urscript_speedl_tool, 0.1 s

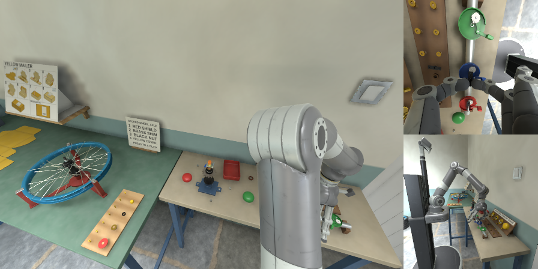R 437 657 332, -2 100 -8, -28 -8 -96, 3, tips 0 -15 157, 30 106 171, 0 11 160, -30 101 173. Base. Camera 734, 0 62 78, 100 0 0

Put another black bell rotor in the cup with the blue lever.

speedl(in_tool([0.000, -0.003, 0.035, 0.00, 0.00, 0.00]), a=5)
rq_move(255)
set_thumb([0.000, 0.000, 0.000])
set_index([0.000, 0.000, 0.000])
set_middle([0.000, 0.000, 0.000])
set_ring([0.000, 0.000, 0.000])
set_base([0.000, 0.000, 0.00])
